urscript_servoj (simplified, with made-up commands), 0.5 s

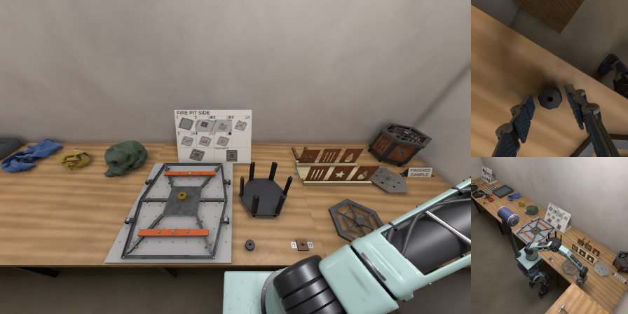R joints 69 51 -8 75 8 54 -124, 203 -579 887, 0 0 -100, -72 70 0, 52. Torso joints 370. Base. Camera 3 135 1512, 73 0 -69, 0 -100 0
servoj([1.1991, 0.8910, -0.1356, 1.3138, 0.1311, 0.9448, -2.1616])
rq_move(159)
set_torso([0.370])
set_base([0.000, 0.000, 0.0000])

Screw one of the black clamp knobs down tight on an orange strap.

servoj([1.1985, 0.8970, -0.1336, 1.3272, 0.1301, 0.9167, -2.1647])
rq_move(233)
